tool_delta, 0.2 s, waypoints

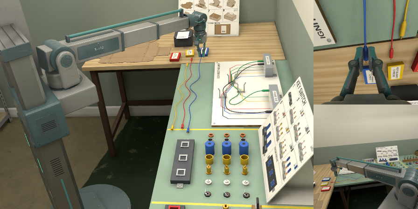R 156 940 2018, 2 100 7, -96 0 27, 9. Base. Camera 1005, -6 53 85, 99 12 0

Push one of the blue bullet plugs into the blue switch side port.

R519459494502500521491 B500500500
